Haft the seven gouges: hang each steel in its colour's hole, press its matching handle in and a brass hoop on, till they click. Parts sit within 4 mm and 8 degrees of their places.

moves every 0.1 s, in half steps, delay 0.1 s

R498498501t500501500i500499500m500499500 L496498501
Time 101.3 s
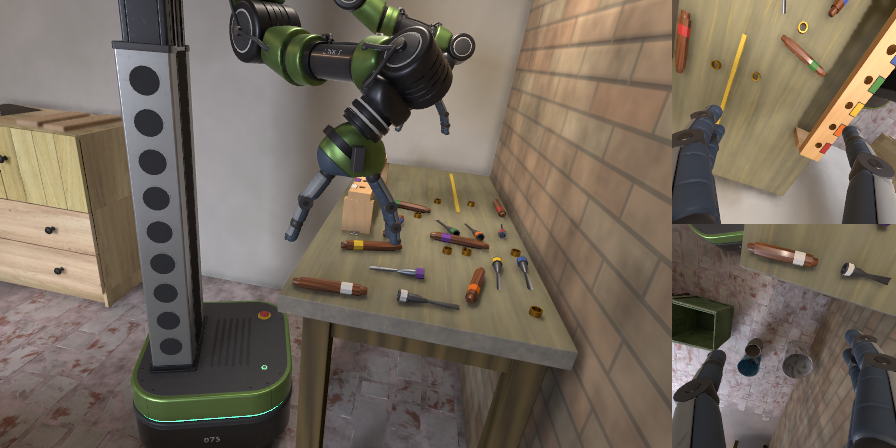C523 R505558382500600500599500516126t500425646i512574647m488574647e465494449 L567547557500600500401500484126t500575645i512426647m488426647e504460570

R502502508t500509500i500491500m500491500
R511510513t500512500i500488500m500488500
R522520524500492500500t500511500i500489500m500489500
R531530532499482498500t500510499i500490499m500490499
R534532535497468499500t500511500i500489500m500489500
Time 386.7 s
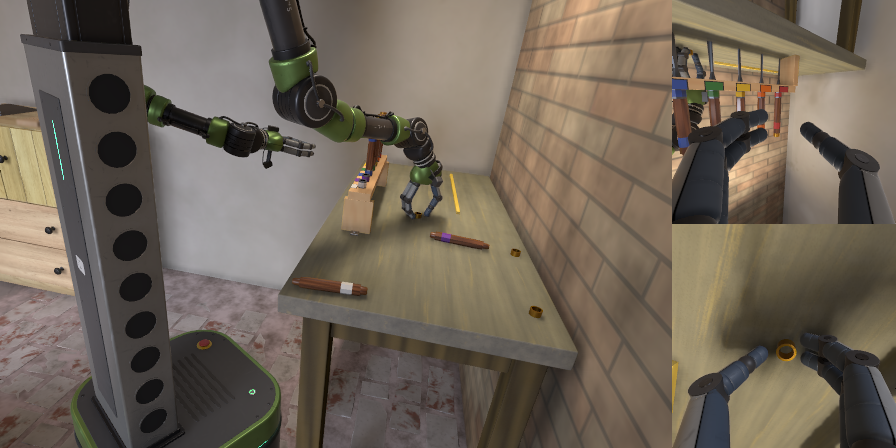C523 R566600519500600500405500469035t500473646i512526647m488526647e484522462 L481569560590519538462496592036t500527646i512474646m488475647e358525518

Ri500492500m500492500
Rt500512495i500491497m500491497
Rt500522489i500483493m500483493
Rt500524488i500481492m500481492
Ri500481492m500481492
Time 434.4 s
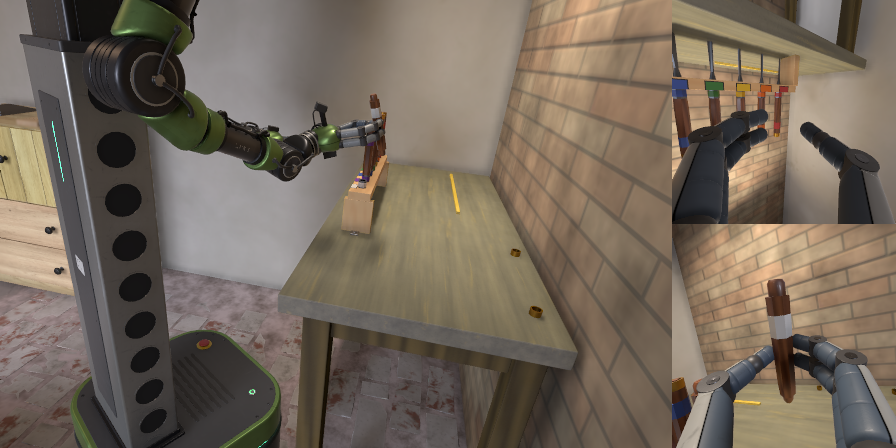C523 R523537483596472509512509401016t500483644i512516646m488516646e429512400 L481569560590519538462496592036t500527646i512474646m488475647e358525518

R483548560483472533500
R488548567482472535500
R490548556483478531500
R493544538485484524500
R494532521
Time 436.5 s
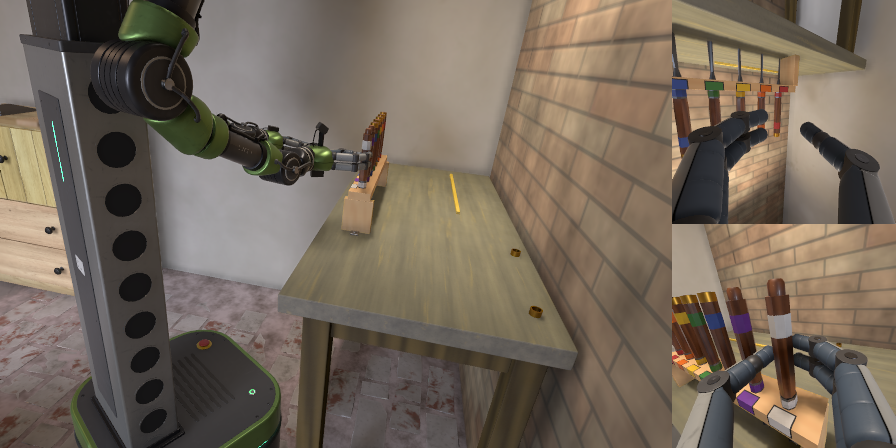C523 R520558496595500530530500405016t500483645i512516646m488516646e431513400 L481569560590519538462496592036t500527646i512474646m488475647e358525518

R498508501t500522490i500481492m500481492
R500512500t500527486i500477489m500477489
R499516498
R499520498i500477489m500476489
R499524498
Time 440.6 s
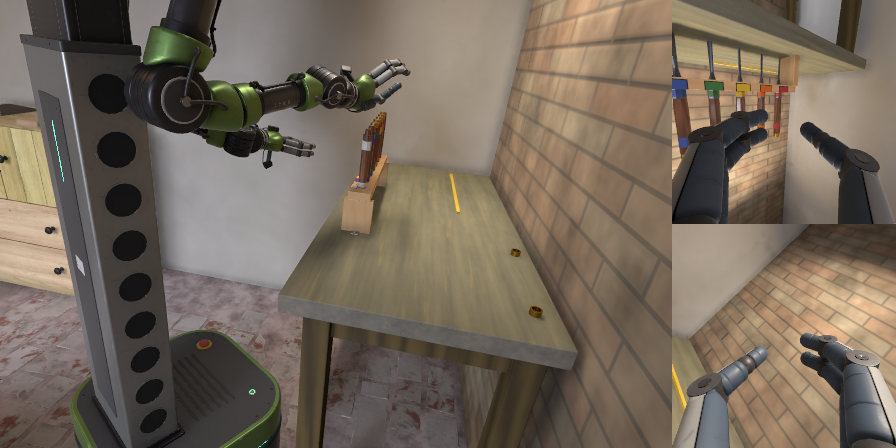C523 R540511515583468546505423437036t500473645i512526647m488526647e433520416 L481569560590519539462496592036t500527646i512474646m488475647e358525518

R575518472449504499500
R574530470449502497500
R574544468448500496500
R574554468449498493500
R573562464449496491500
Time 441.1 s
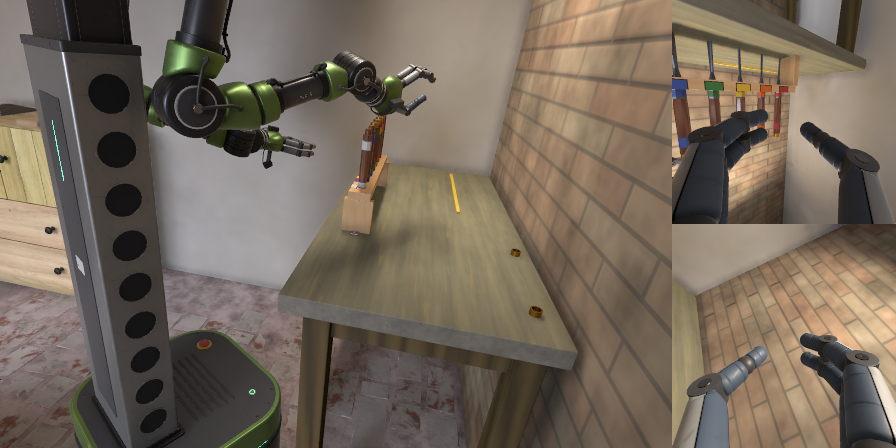C523 R555516510583484554503405468036t500473645i512526647m488526647e437524428 L481569560590519538462496592036t500527646i512474646m488475647e358525518

R571566459449496491500
R567570453449494493500
R561572447449492493500
R556572440450490495500
R551574435451488497500
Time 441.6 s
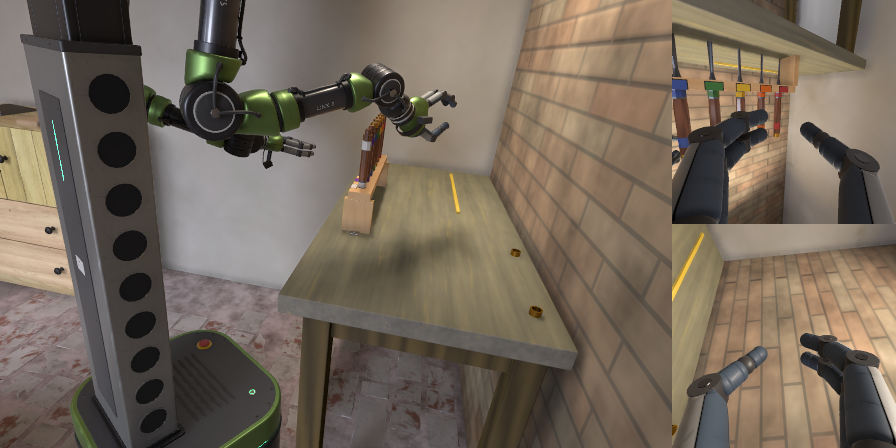C523 R569531502580499560497400502036t500473645i512526647m488526647e444526436 L481569560590519538462496592036t500527646i512474646m488475647e358525518

R545574429451488499500
R539574425449486499500
R535574419450484501500
R533574418450482501500
R530574417451482503500
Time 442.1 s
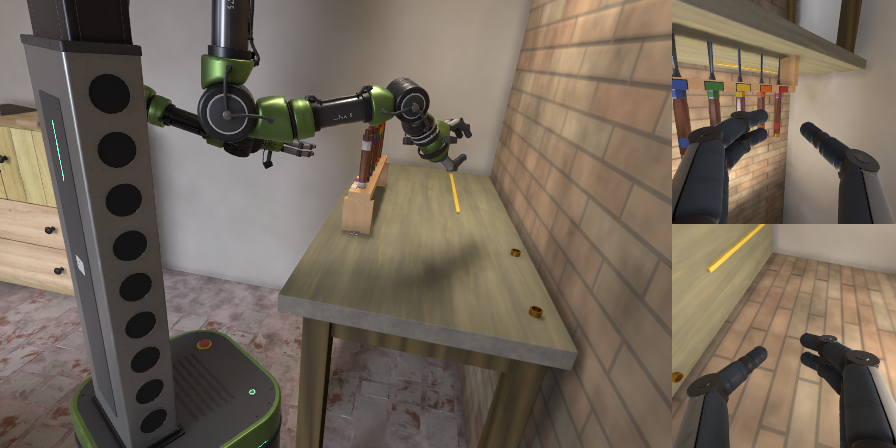C523 R577544489574517565494405532036t500473645i512526647m488526647e450527440 L481569560590519538462496592036t500527646i512474646m488475647e358525518

R530572417451480505500
R530570417454480506500
R531566414454478508500
R531562414455476510500
R531558412456476512500
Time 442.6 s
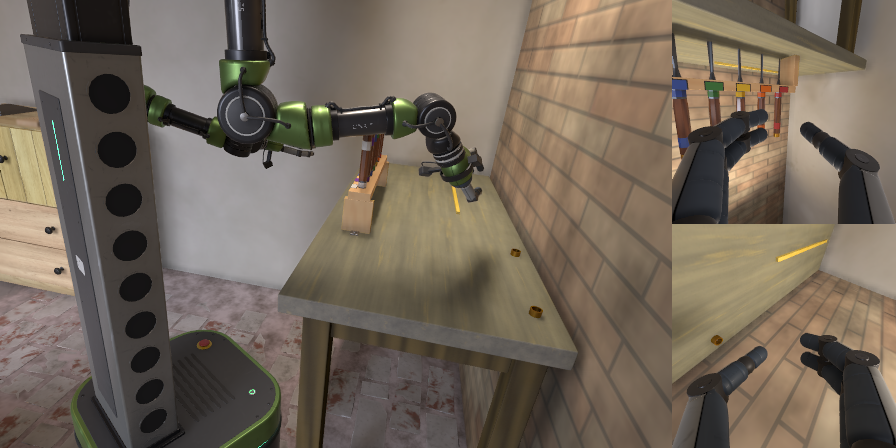C523 R583560473564540566489420559036t500473645i512526647m488526647e460528442 L481569560590519538462496592036t500527646i512474646m488475647e358525518

R531552412456474512500
R530548411458474513500
R530546411456474514500
R528544409457474516500
R525540408457474516500
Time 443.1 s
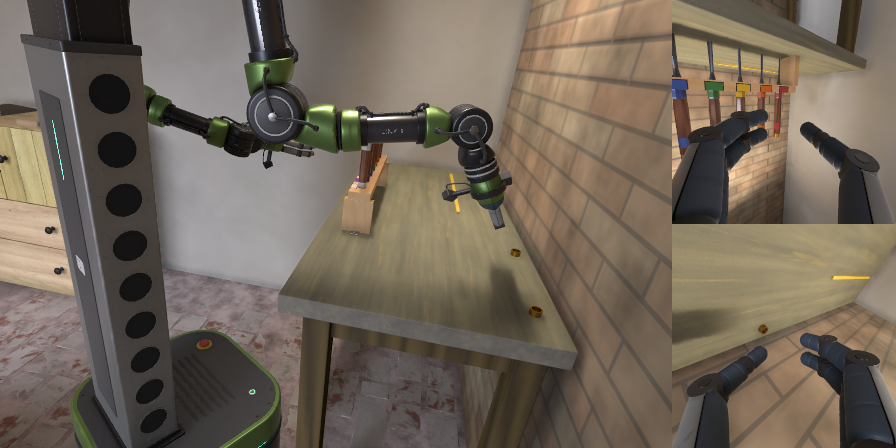C523 R590572454546566559482442579036t500473645i512526647m488526647e473527441 L481569560590519538462496592036t500527646i512474646m488475647e358525518

R523538409457474516500
R521536409459474515500
R518534412459474515500
R516530413457476516500
R515526415457476516500
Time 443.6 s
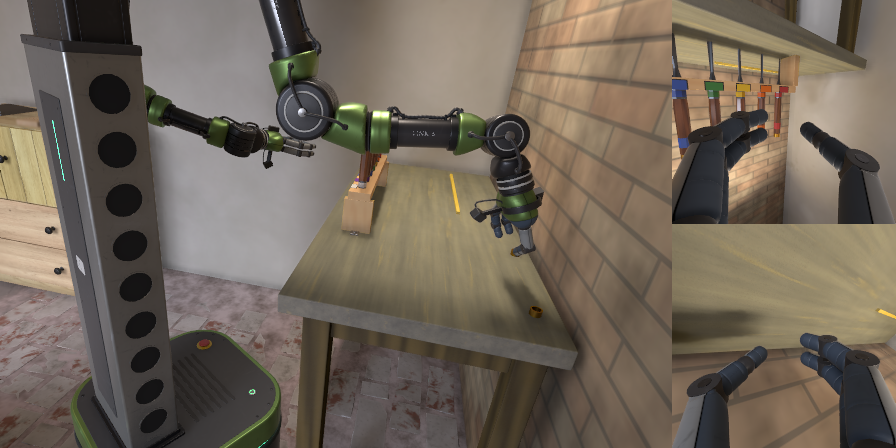C523 R595581435528585544471464589036t500473645i512526647m488526647e487523438 L481569560590519538462496592036t500527646i512474646m488475647e358525518

R514522418457476516500
R514520420457474516500
R514518420457474518500
R512518420457474518500
R511518423460474519500
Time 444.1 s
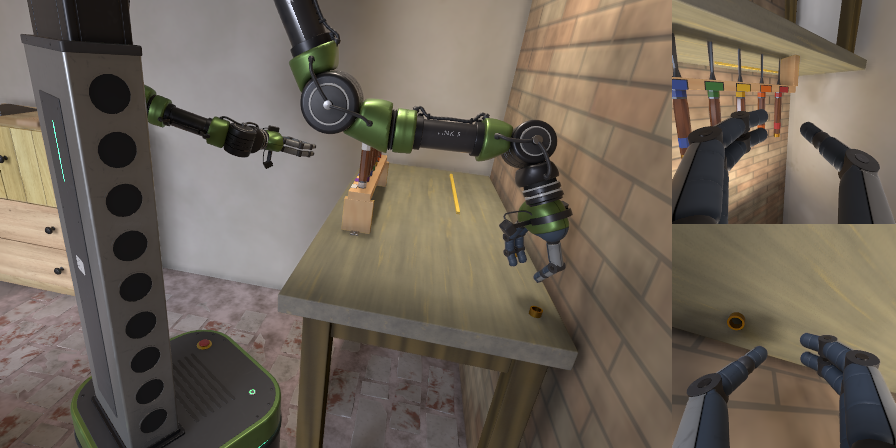C523 R598586418512597521458486590036t500473645i512526647m488526647e498519436 L481569560590519538462496592036t500527646i512474646m488475647e358525518

R507520431464476518500
R506524446473480513500
R503524463482486508500
R500518481
hold
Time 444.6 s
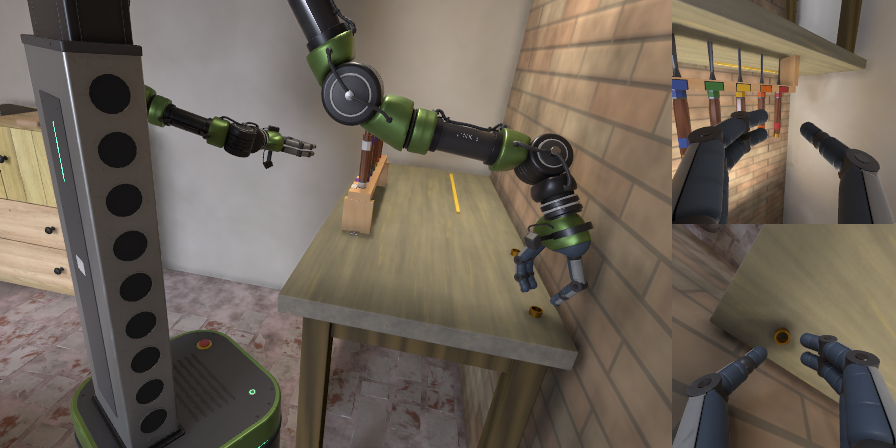C523 R599591406501600502446499584036t500473645i512526647m488526647e506515434 L481569560590519538462496592036t500527646i512474646m488475647e358525518

R497502499498500501500
R498498501498500501500
hold
hold
R497506499
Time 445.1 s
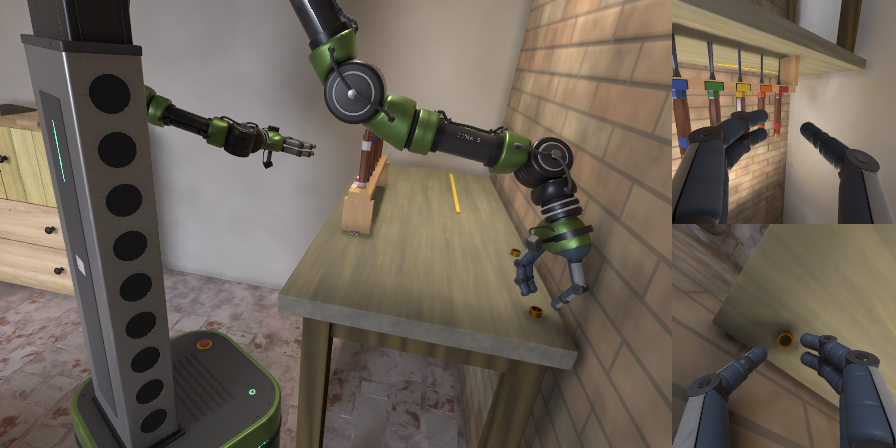C523 R600592406500600500446500584036t500473645i512526647m488526647e507514434 L481569560590519539462496592036t500527646i512474646m488475647e358525518

R497516499
R497530499
R497536499
R497534499
R496528501
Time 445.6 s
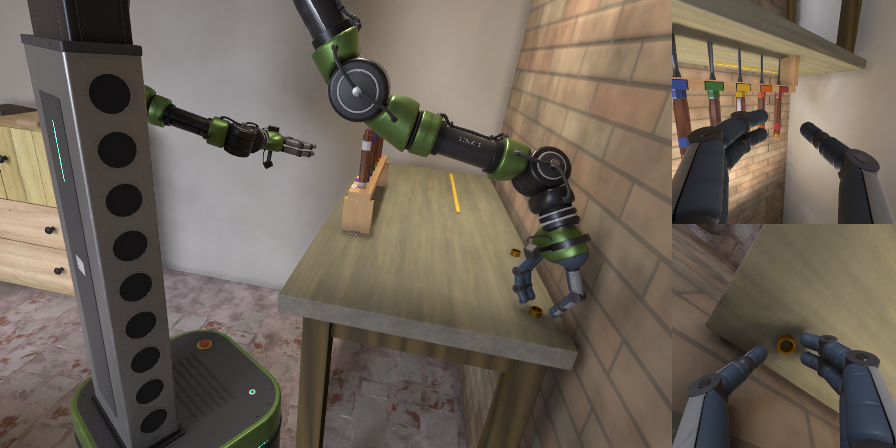C523 R600597406500600500446500584036t500473645i512526647m488526647e509513434 L481569560590519538462496592036t500527646i512474646m488475647e358525518

R496516501
hold
hold
Rt500504500i500496500m500496500
Rt500511500i500488500m500488500
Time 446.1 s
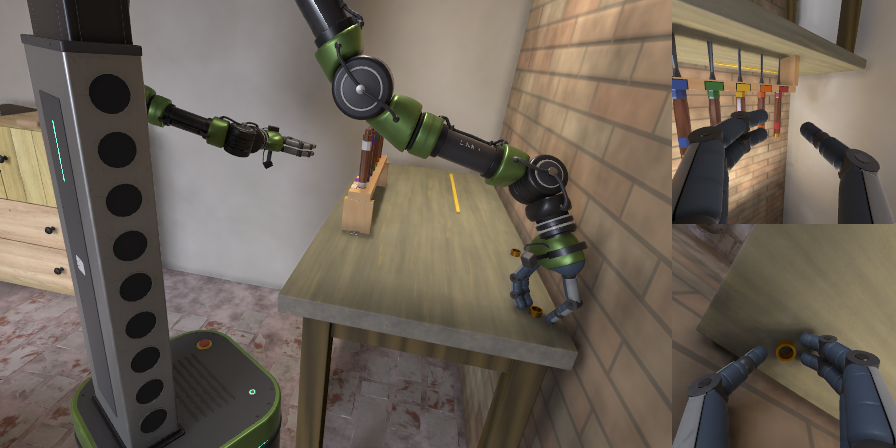C523 R599600406500600500446500584035t500473645i512526646m488525646e511512434 L481569560590519538462496592036t500527646i512474646m488475647e358525518

Rt500511500
Ri500492500m500493500
Rt500511496i500491497m500491497
Rt500521490i500484493m500484493
Rt500526486i500479490m500479490
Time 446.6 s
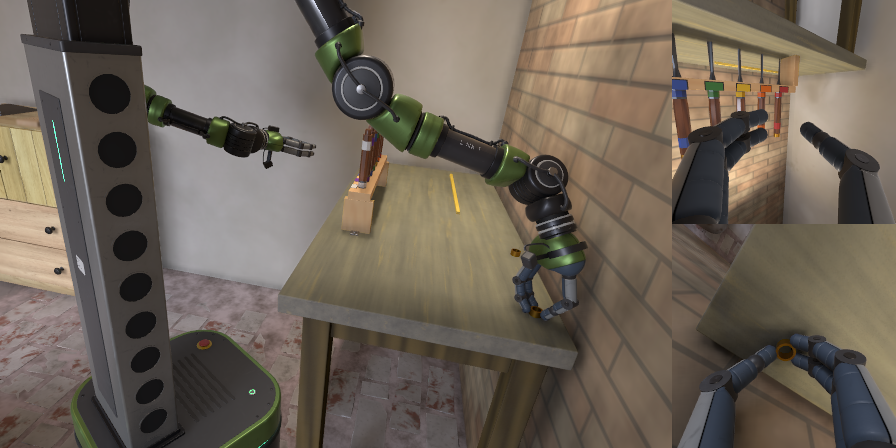C523 R599600406500600500446500584012t500485644i512515646m488514646e511512434 L481569560590519539462496592036t500527646i512474646m488475647e358525518

Rt500523488m500481492
Rt500523488i500478490m500481492
hold
hold
R497484499
R494470502
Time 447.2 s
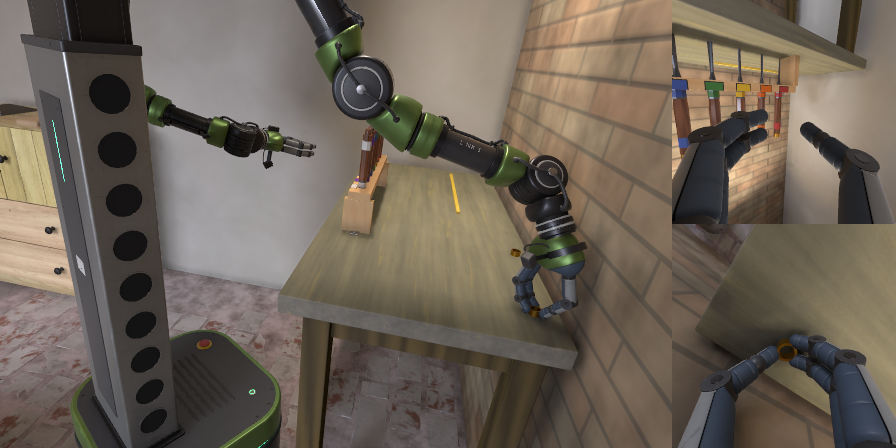C523 R599600406500600500446500584009t500487643i512515646m488512645e511512434 L481569560590519539462496592036t500527646i512474646m488475647e358525518

R479456513499496498500
R455452531500492500500
R423464550502488499500
R401476563502484499500
R385484573502482499500
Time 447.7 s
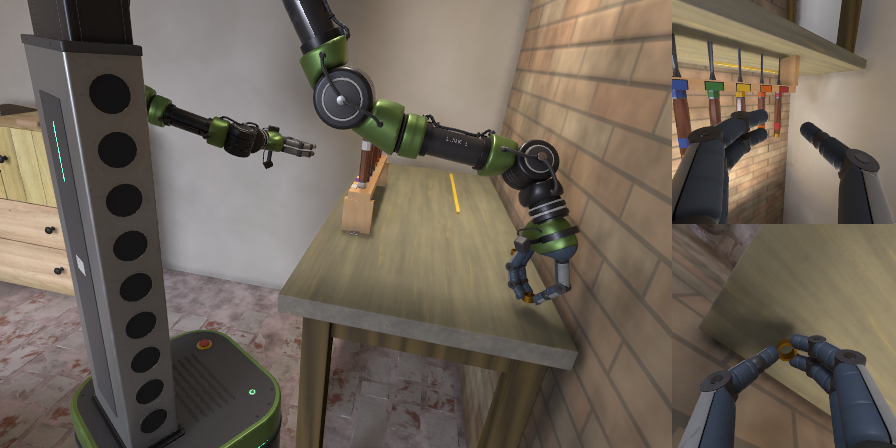C523 R594593409500600500443500582009t500487643i512515646m488512645e501518436 L481569560590519539462496592036t500527646i512474646m488475647e358525518

R381480576501480502500
R389464580501476504500
R402448582501472504500
R426428589504468505500
R446414593504466507500t500522489m500482492
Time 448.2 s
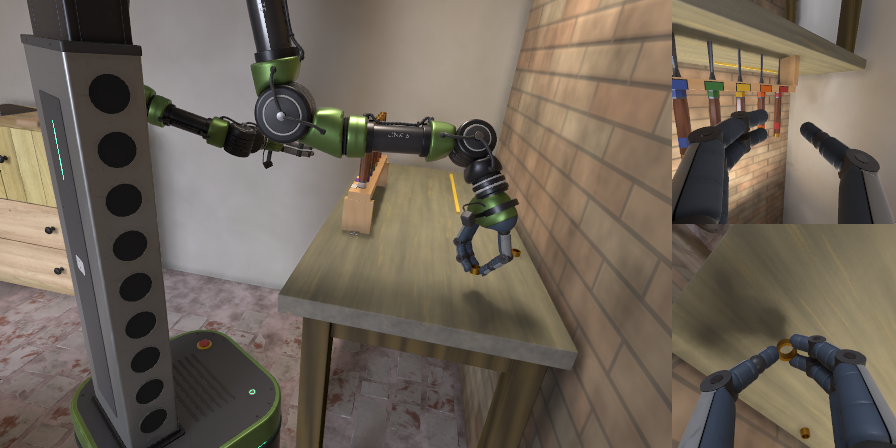C523 R573588424499600500432499573009t500487643i512515646m488512645e475526441 L481569560590519539462496592036t500527646i512474646m488475647e358525518

R455406594504466507500
R453406595504464507500
R445408591504466505500
R441406590503466503500
R436406590503466503500
